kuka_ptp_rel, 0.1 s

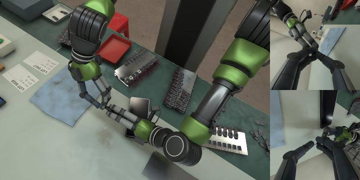R joints -16 -12 100 -10 -64 -83, 442 -61 103, 21 59 -78, -40 78 48, 4, tips 0 -11 145, 12 10 147, -12 10 147. L joints -2 8 51 54 -77 -96, 440 -15 96, 9 -100 0, -31 -3 -95, 0, tips 0 6 144, 12 -5 146, -12 0 144. Torso joints 747. Camera 637 151 621, -49 -25 -84, -56 82 9

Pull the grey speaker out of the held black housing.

R: GRIP(0.0)
